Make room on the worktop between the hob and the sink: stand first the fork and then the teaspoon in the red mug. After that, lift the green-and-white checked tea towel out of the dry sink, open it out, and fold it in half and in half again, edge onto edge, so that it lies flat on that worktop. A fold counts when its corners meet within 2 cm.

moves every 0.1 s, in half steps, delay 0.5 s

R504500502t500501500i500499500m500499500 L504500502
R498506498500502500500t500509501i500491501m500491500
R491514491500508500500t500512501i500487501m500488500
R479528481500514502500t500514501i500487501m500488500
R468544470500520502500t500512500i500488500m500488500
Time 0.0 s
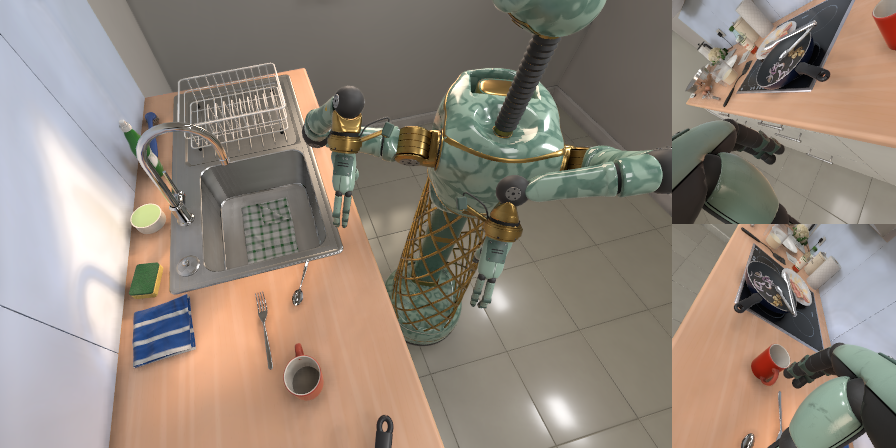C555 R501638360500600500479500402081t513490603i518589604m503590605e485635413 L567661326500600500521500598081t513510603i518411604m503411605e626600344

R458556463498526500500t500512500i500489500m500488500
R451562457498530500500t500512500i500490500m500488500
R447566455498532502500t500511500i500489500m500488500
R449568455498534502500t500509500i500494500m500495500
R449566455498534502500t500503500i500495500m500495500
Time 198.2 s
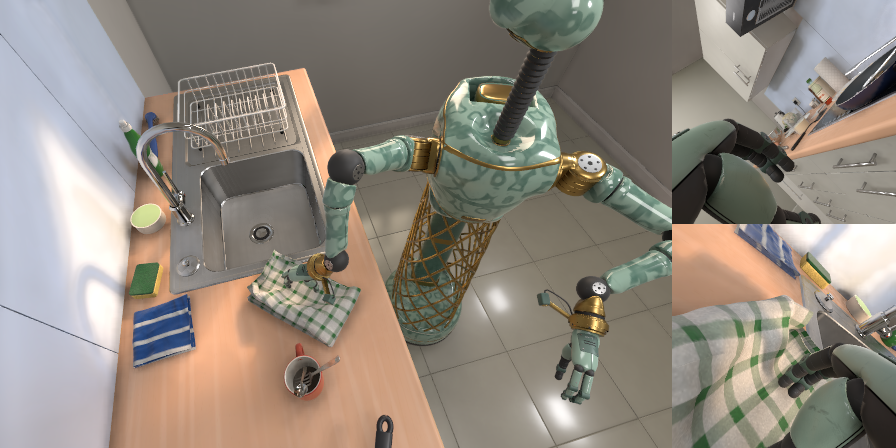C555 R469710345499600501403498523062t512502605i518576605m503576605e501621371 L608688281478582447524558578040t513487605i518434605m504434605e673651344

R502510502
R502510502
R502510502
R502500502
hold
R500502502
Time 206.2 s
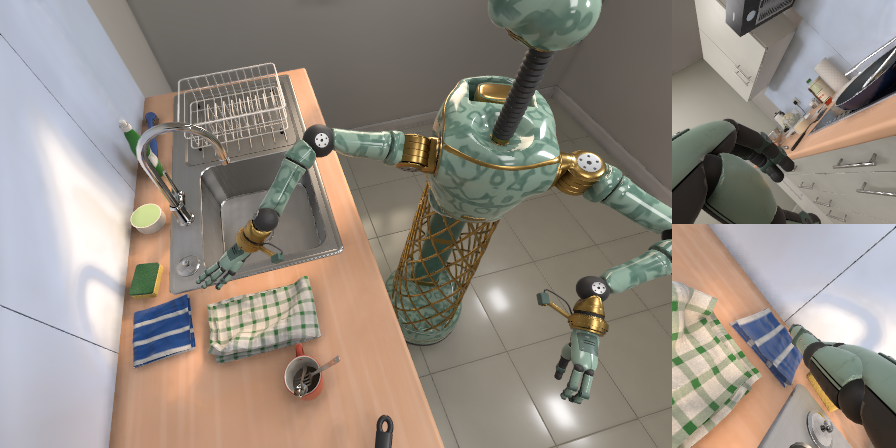C555 R429694346487599497410487459024t546587563i522619584m503629586e487629397 L608688281478582447524558578040t513487605i518434605m504434605e673651344

R508540502
R506536504502500500500
R506530504
R506520504
hold
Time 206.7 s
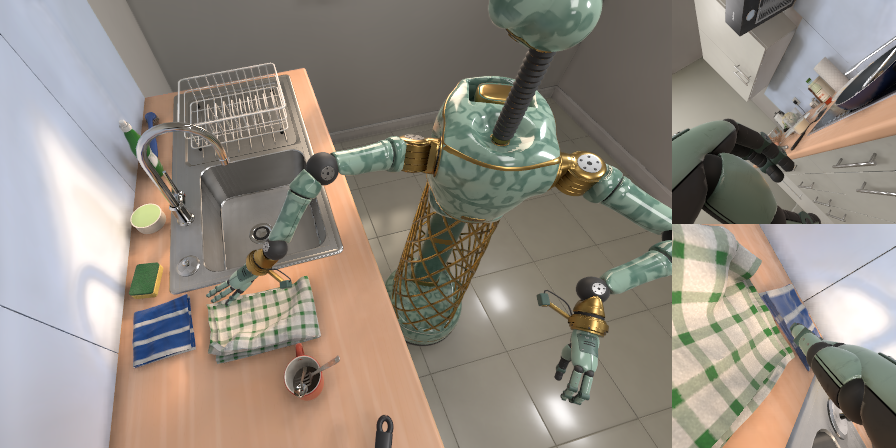C555 R431710343484598513408490461025t547587562i522621582m503629586e489636382 L608688281478582447524557578040t513487605i518434605m504434605e673651344

R504500502
hold
hold
R506498504
R506502504
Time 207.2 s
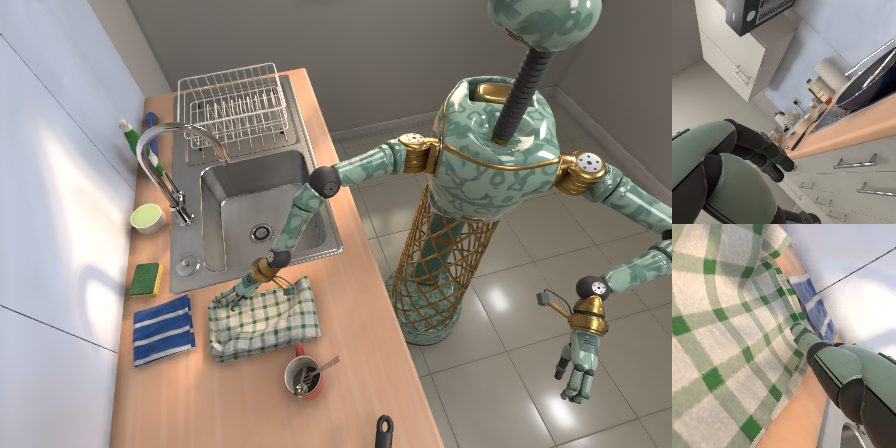C555 R431717343484598514408490461025t547587562i522621582m503629586e490641379 L608688281478582447524558578040t513487605i518434605m504434605e673651344

R504506504
R504508502
R506508502
R506506504
R506506504
R506508502i501499500
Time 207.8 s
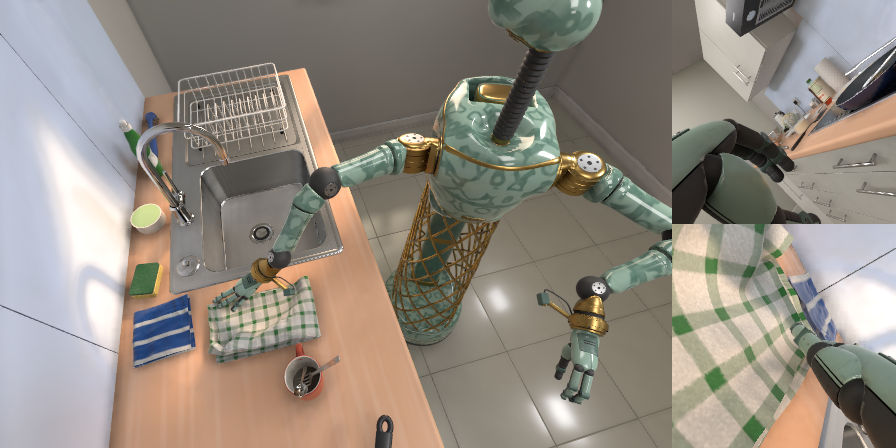C555 R431718343484598513408490461025t547587562i522621582m503629586e490642379 L608688281478582447524558578040t513487605i518434605m504434605e673651344

R506508502
R504500502500500500500
Ri502498501m501499501
Ri502499500
Ri502499499
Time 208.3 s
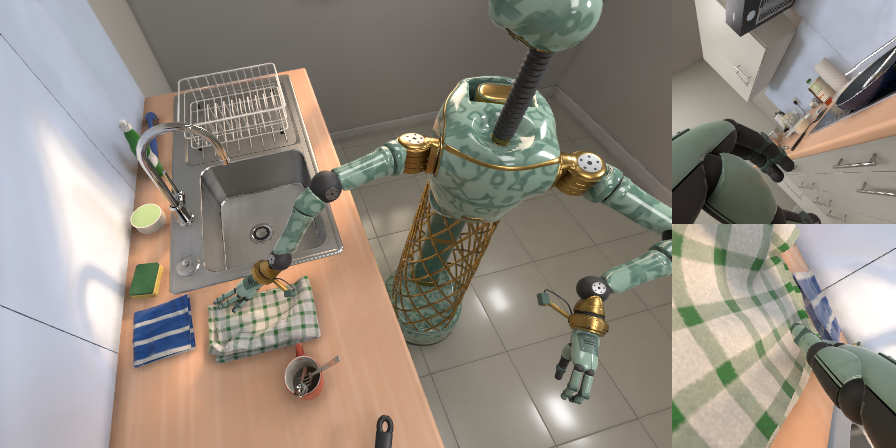C555 R431720343483598513408490461025t547587562i522622580m503629586e490644378 L608688281478582447524558578040t513487605i518434605m504434605e673651344

Ri503499499
Ri503499499
Ri503499498
R506502506i503500497
R506504506i502500496
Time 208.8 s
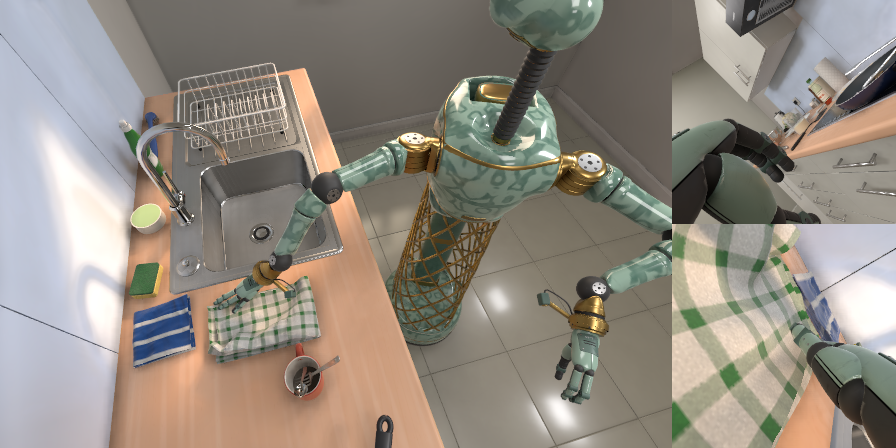C555 R431720343483598513409489461025t547588562i521621581m504629586e490645377 L608688281478582447524558578040t513487605i518434605m504434605e673651344

Ri501499498
R506502504i501499500
Ri500499501
Ri500499502
R506502504i500499503
R506504504i499498504
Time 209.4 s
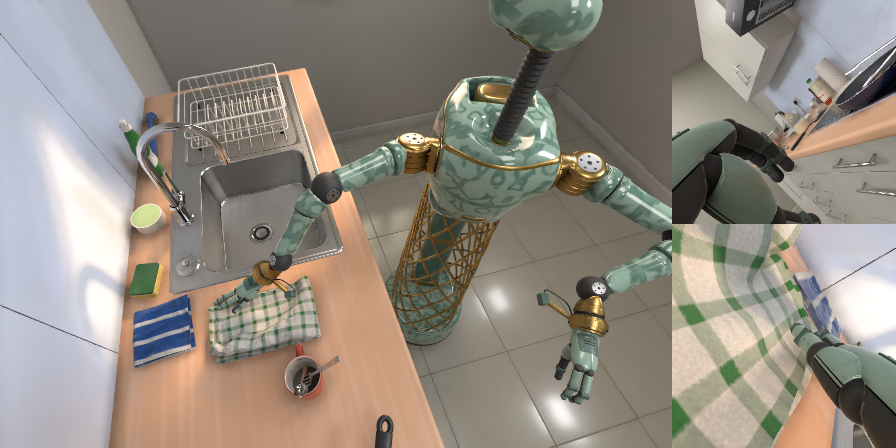C555 R431721343483598513408489461025t547588562i524622576m504629585e490645377 L608688281478582447524558578040t513487605i518434605m504434605e673651344

Ri499498505
R504504504m500498502
Ri500497505m500498503
Ri500495506
Ri500495507m501498503
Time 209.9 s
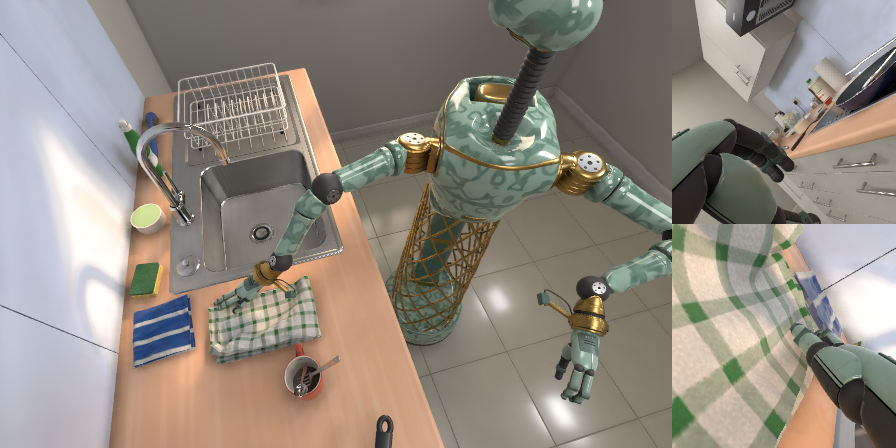C555 R431721343483598513408489461026t547588562i524623577m503630584e490645377 L608688281478582447524558578040t513487605i518434605m504434605e673651344

Ri500495507
Ri500494507m501498502
R504504506i500494507m502499501
R504494508i500494507m502499501
R504480508502500494500m502499501
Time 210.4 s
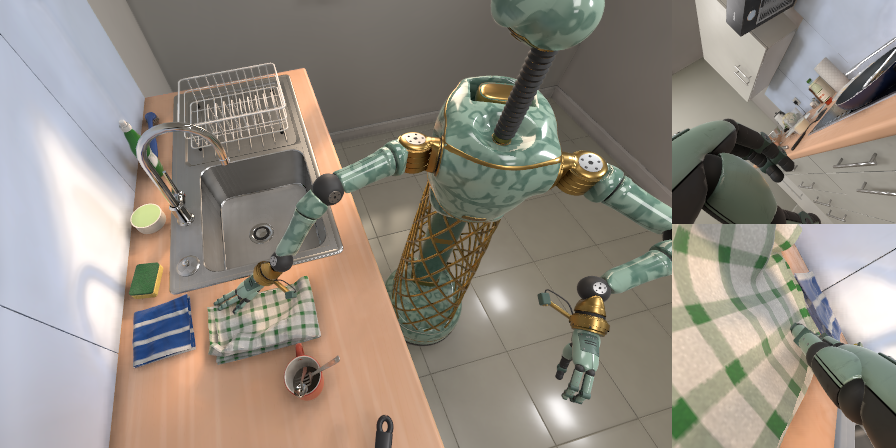C555 R431721343482598513409488461026t547588562i523623578m503629585e490646377 L608688281478582447524558578040t513487605i518434605m504434605e673651344

R502466508i500495505m500499500
R502456506i500498502m499501499
R502452508500500498500i500501498
R502448508496500498500i500504496
R498442508492500496500i500504496
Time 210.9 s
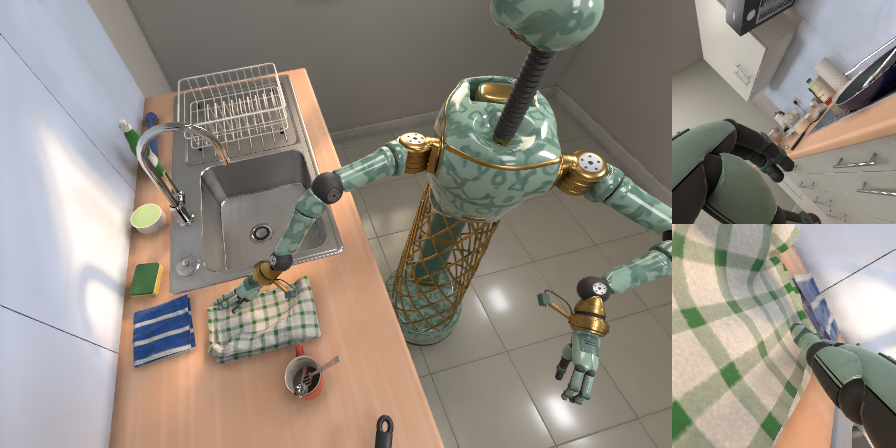C555 R431719343483598513409490461023t547588562i522619584m505628587e490643378 L608688281478582447524558578040t513487605i518434605m504434605e673651344

R493436512488500495500
R495446512488498495500i500501498
R498462508490498495500i500501498
R500478506
Ri500501499
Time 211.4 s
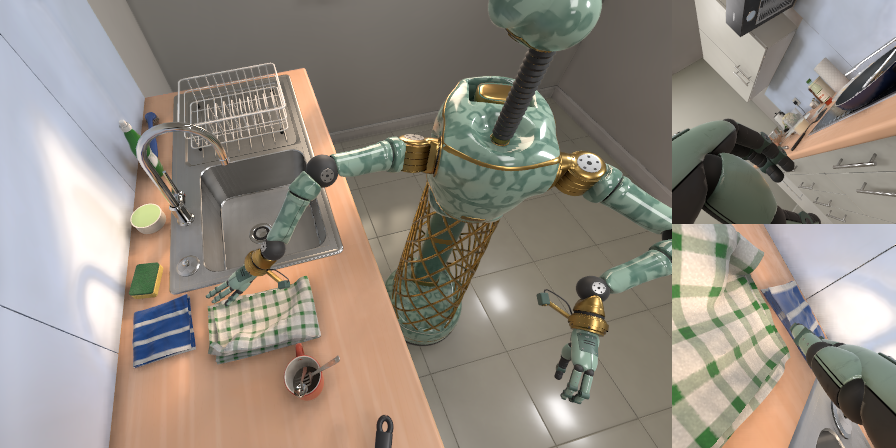C555 R430706344487599510408492461024t547588562i522620582m504629586e488635385 L608688281478582446524558578040t513487605i518434605m504434605e673651344

Ri500502498
Ri500501498
R506498502i500502498
R513502491502498502500
R519506477504494504500i500501498
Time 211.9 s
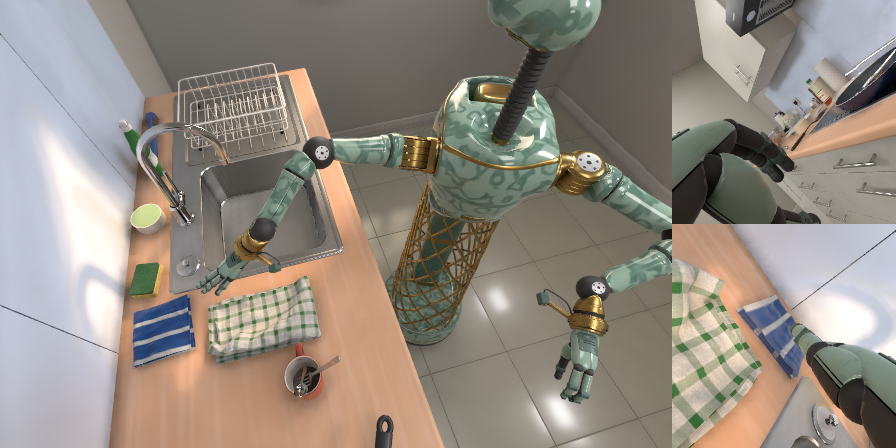C555 R428697345490599503408492461024t547588562i522620583m504629586e487632393 L608688281478582447524558578040t513487605i518434605m504434605e673651344

R531510458506490506500i500501498
R544516439508486506500
R553520427509484509500i500501499
R553522425511482509500i500502498
R544528441510486507500
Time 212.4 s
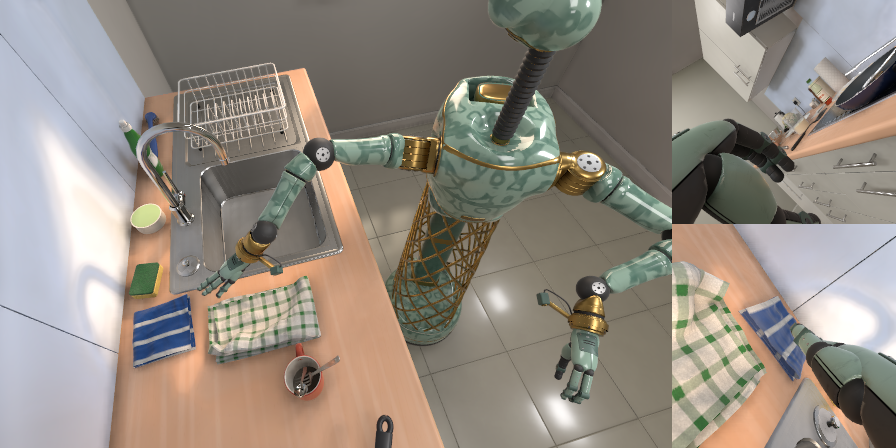C555 R430698342488599505409491459025t547588562i522621582m504629586e487632390 L608688281478582446524558578040t513487605i518434605m504434605e673651344

R532536462506490504500i500502498
R519544481502494502500
R508550494
R504544502
R504536504
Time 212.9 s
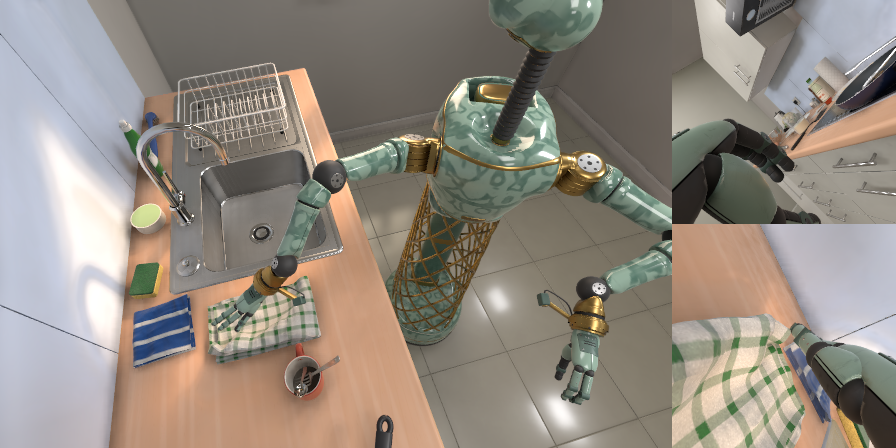C555 R441704323480597512417489446025t547588562i522621581m504629586e494635373 L608688281478582447524557578040t513487605i518434605m504434605e673651344

R504526504
R506516504
R506506506
R506500506
hold
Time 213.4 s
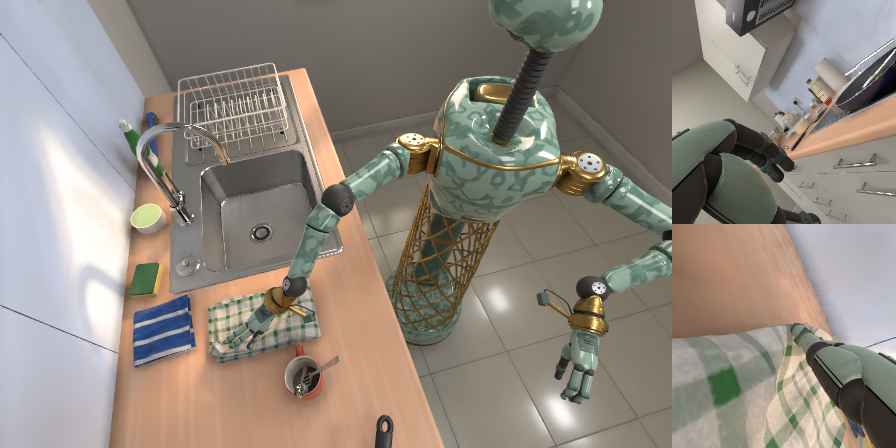C555 R443717320479597513418489443025t547588562i522621581m504629586e497645367 L608688281478582447524558578040t513487605i518434605m504434605e673651344

R506498504
hold
hold
R506484504
R506468504
R504456506
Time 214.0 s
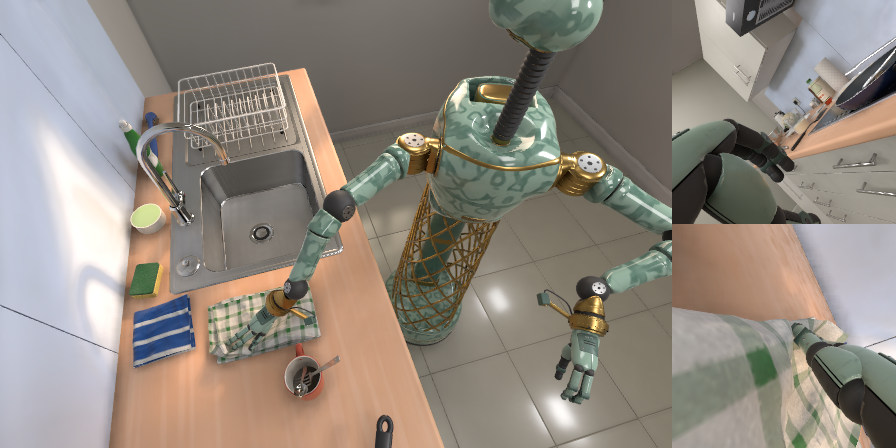C555 R443719320479597513418489443025t547588562i522621581m504629586e497648367 L608688281478582447524558578040t513487605i518434605m504434605e673651344

R501450510
R495450520498502500500
R488456531496506498500
R475460549492510496500
R462460562490514495500
R460462564490516495500
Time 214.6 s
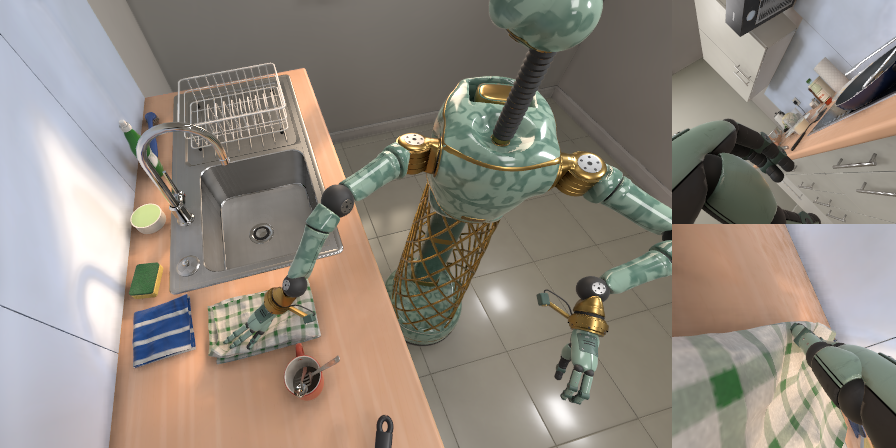C555 R443712320479597512418489443025t547588562i522621581m504629586e496640369 L608688281478582447524558578040t513487605i518434605m504434605e673651344

R466466560492514496500
R477476547494510498500
R486484529496506500500
R495490516500504500500
hold
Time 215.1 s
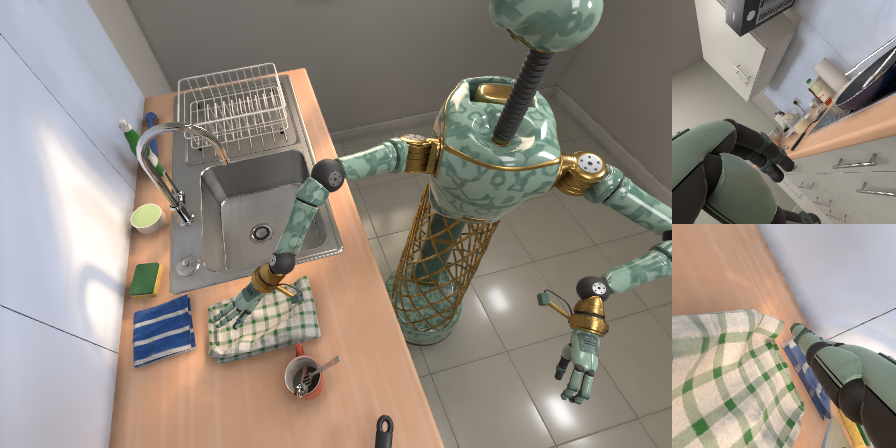C555 R435701331483598508413489451025t547588562i522621581m504629586e490632382 L608688281478582447524558578040t513487605i518434605m504434605e673651344

hold
R504498502
hold
Ri499495506m500496504
Ri498489511m500489511
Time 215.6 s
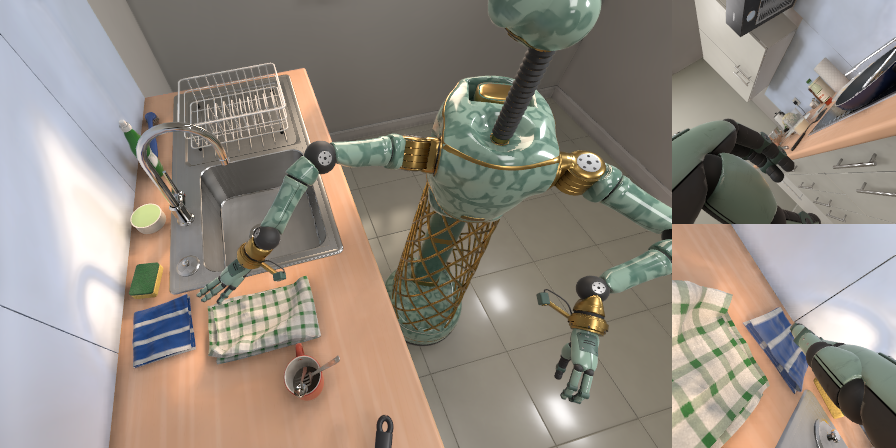C555 R430696340486599505410489458025t547588562i522621581m504629586e488631388 L608688281478582447524558578040t513487605i518434605m504434605e673651344

Ri497491509m499486512
Ri498487510m499485511
Ri498487509m500484510
Ri499487508m500485508
Ri499488506m500488505
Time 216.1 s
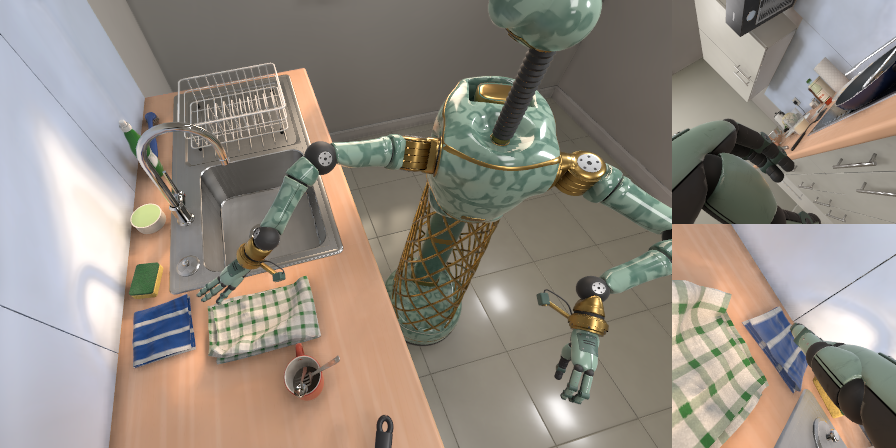C555 R430696340486599505410489458020t547588562i521616587m504625591e488631388 L608688281478582447524558578040t513487605i518434605m504434605e673651344

Ri499488505
Ri499489505m500495501
Ri500491504m500495500
Rm500495500
Rm500495500
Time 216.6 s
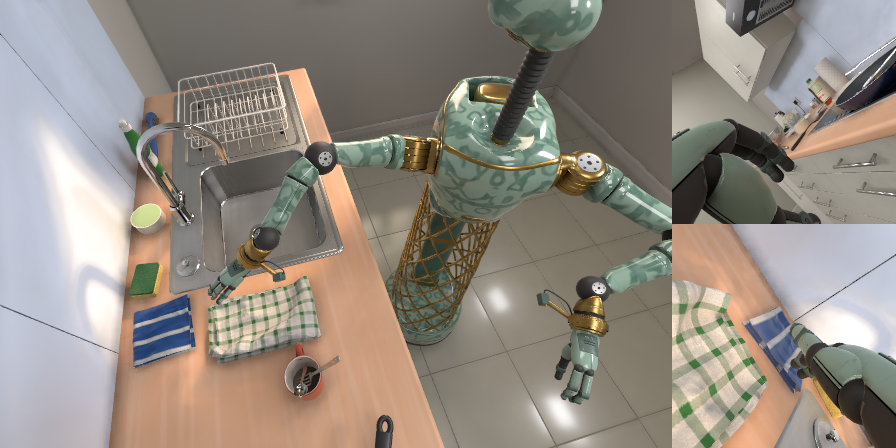C555 R430696340486599505410489458000t547587562i518597600m503601606e488631388 L608688281478582447524558578040t513487605i518434605m504434605e673651344

Ri500499500m500494500
R504498504498500500500m500494500
R494494502496500504500m500495499
R482488501494498508500m500495499
R468484498487498513500m500496499
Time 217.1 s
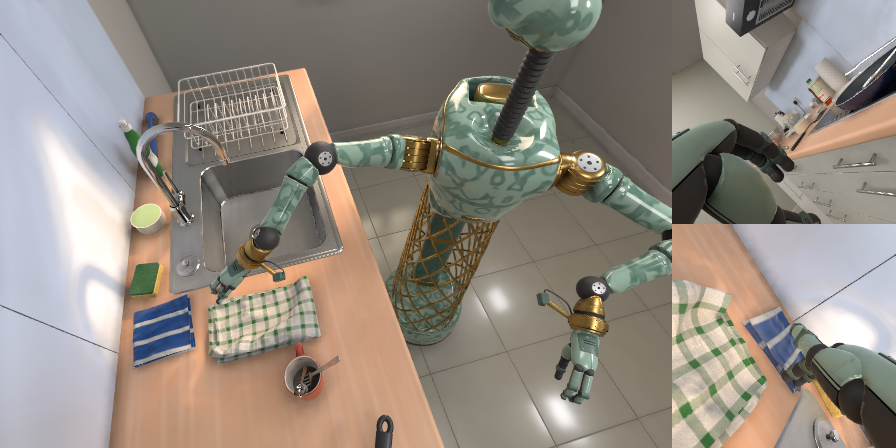C555 R430696340486599505410489458000t547587562i518584606m503592607e488631388 L608688281478582447524558578040t513487605i518434605m504434605e673651344

R454480497483498519500m500497499
R448478497481498519500
R450478495481498519500
R462482498485498515500
R478488499489498511500
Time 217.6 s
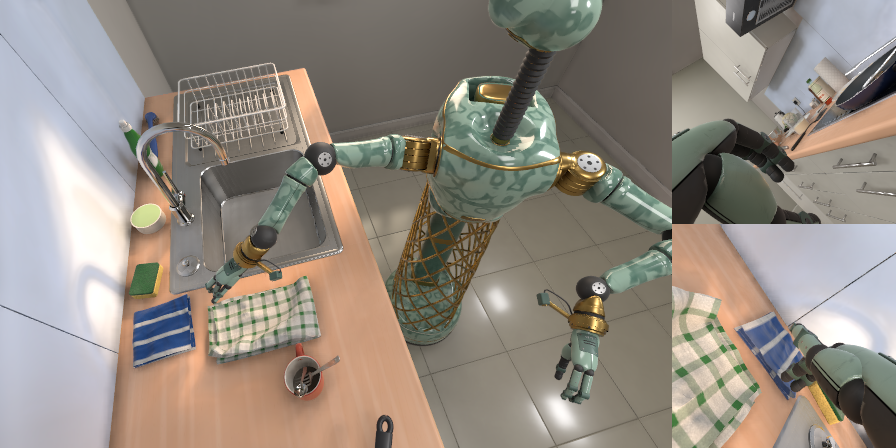C555 R425694339480598499411482458000t547587562i518584605m503584606e487633388 L608688281478582447524558578040t513487605i518434605m504434605e673651344

R492492502
hold
hold
hold
hold
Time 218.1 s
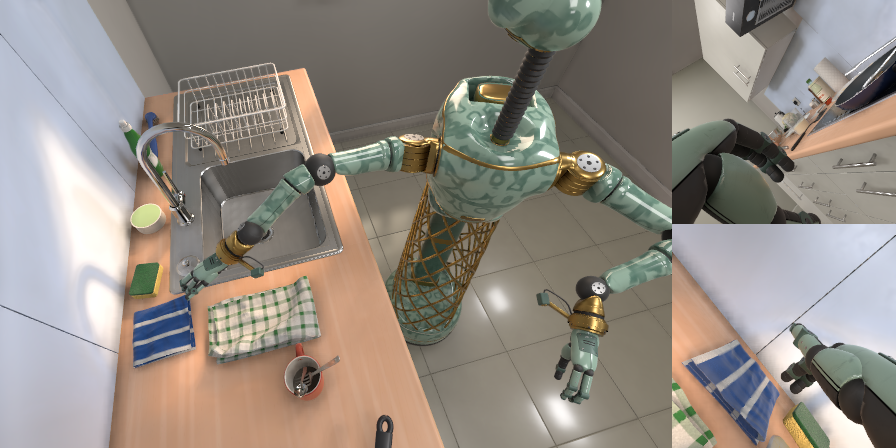C555 R411689337467593485416463461000t547587562i518584605m503582605e487639386 L608688281478582447524558578040t513487605i518434605m504434605e673651344

hold
R506508504e502510494 L502508502e496510496
R508522504e502526492 L502524502e496524496
R508536502e502540494 L504538502e496538496
R508546502e502550494 L504548500e496546496
R506554502e502554494 L502556502e494550496
R506546504e500550494 L502548502e494546496
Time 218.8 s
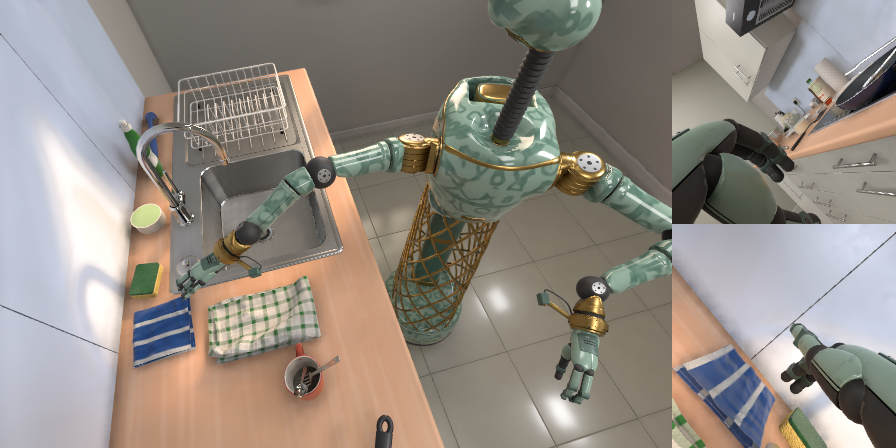C555 R411689336466593484416462461000t547587562i518584605m503582605e487641385 L608688281478582447524558578040t513487605i518434605m504434605e673652344

R506534504e500540498 L502536502e496538496
R508532504e500536498 L504534502e496536496
R508532504e502536496 L504534502e496536496
R508530504e502536496 L502532502e496534496
R508520502e500530500 L502522502e498532496
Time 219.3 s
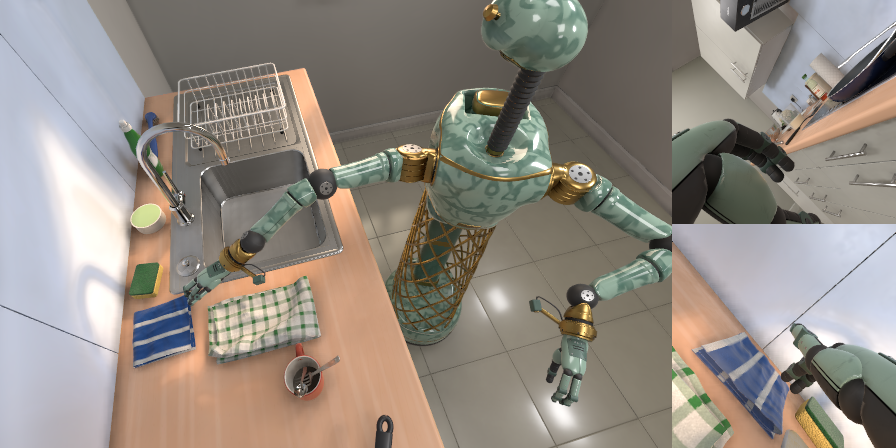C555 R411702336466593484416462461000t547588562i518584605m503582605e487653384 L608701281478582447524558578040t513487605i518434605m504434605e673664344

hold
R506500504
hold
L502502502
hold
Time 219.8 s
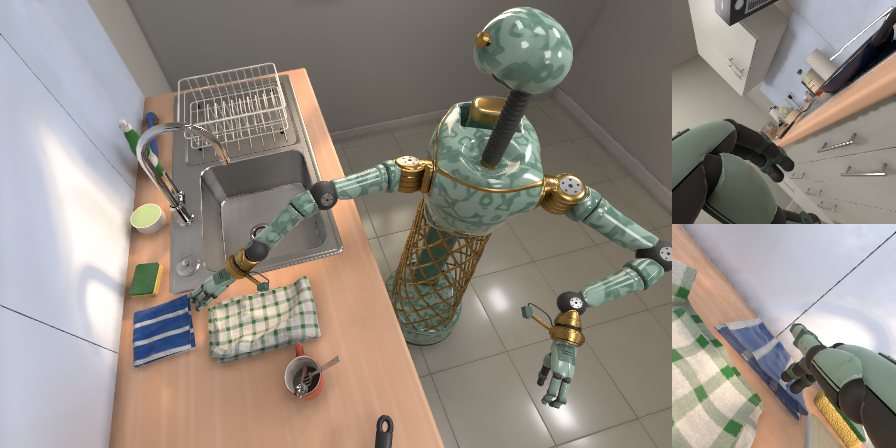C555 R411711336466593484416462461000t547588562i518584605m503582605e487662385 L608710281478582447524558578040t513487605i518434605m504434605e673673344

R508500502
R508506502
R508510502
R508514502
R508518502
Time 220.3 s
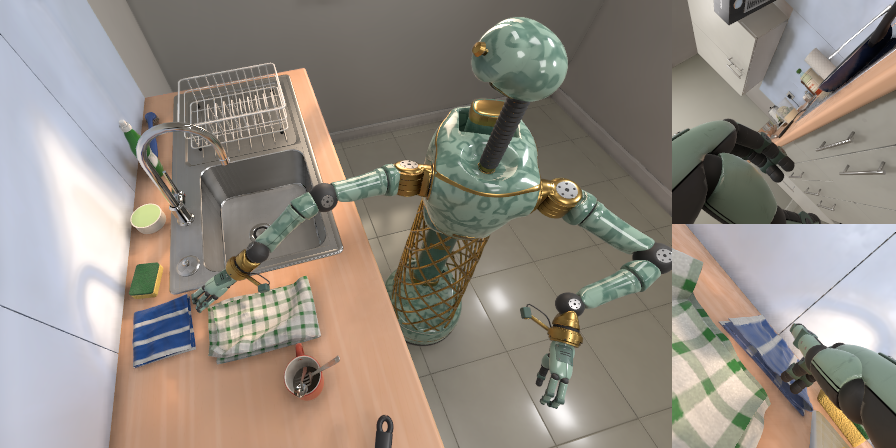C555 R411711337466593484416462461000t547588562i518584605m503582605e487663385 L608710281478582447524558578040t513487605i518434605m504434605e673674344

R508516504
R506510504
R506506504
hold
hold
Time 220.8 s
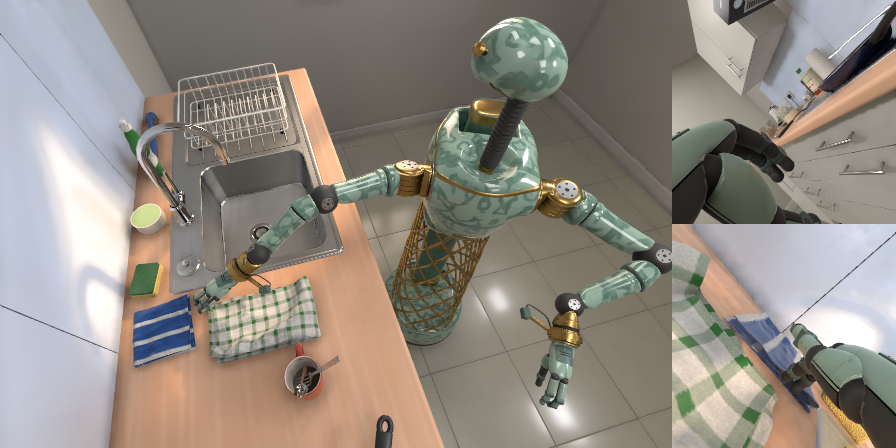C555 R411715336466593484416462461000t547588562i518584605m503582605e487665384 L608710281478582447524558578040t513487605i518434605m504434605e673674344

hold
hold
R512498505
R514498505
R516498507
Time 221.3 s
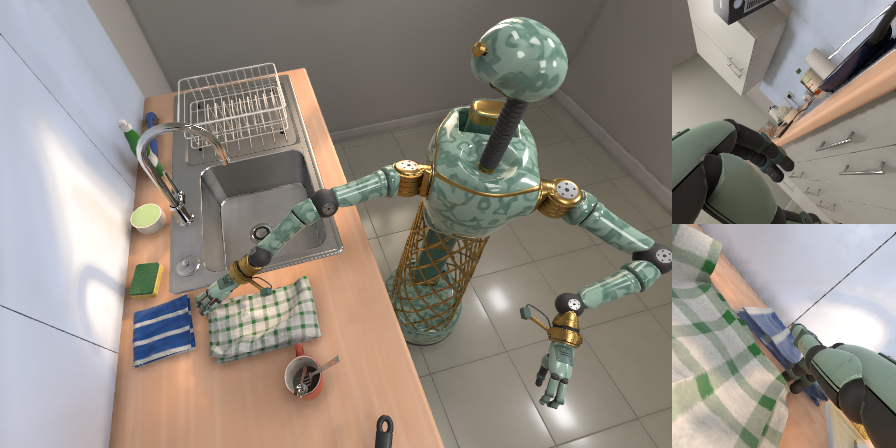C555 R411717336466593484416462461000t547588562i518584605m503582605e488666383 L608710281478582447524558578040t513487605i518434605m504434605e673674344

R516498507
R516498507
R516498505
R516498507
R514498505
R510498505
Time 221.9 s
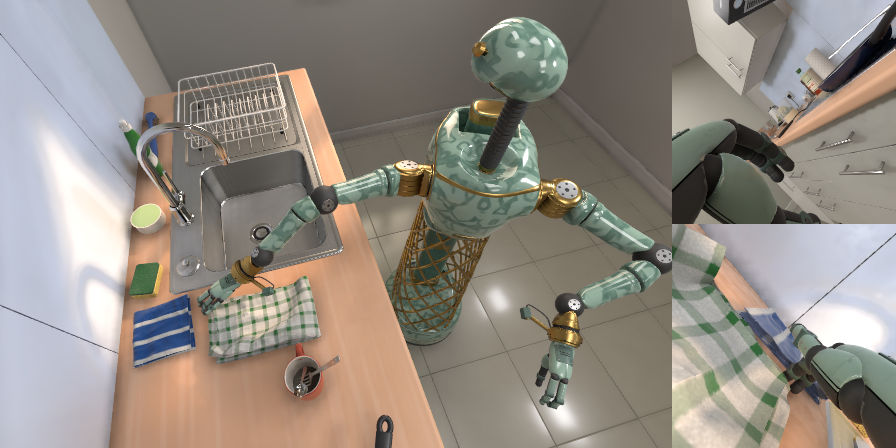C555 R413717337466593484416462461000t547588562i518584605m503582605e487663385 L608710281478582447524558578040t513487605i518434605m504434605e673674344

hold
hold
hold
hold
R506498502
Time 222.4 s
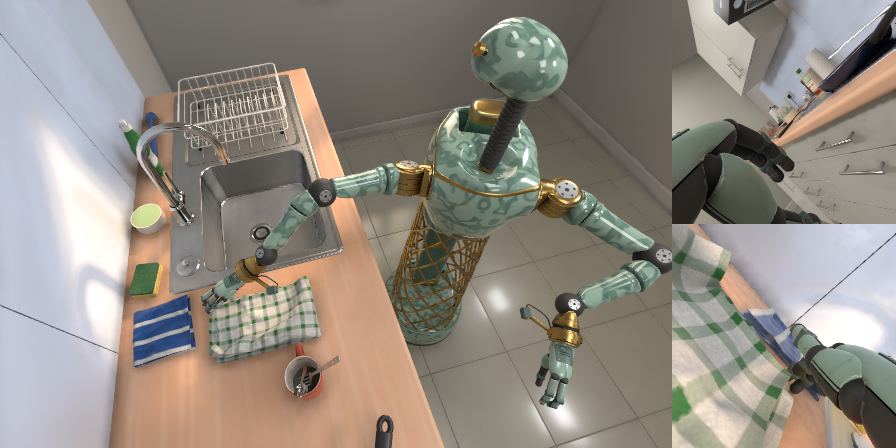C555 R415717337466593484416462461000t547588562i518584605m503582605e486661388 L608710281478582447524558578040t513487605i518434605m504434605e673674344

R508500500
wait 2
R506498504
hold
Rt499498503
Rt497497507
hold
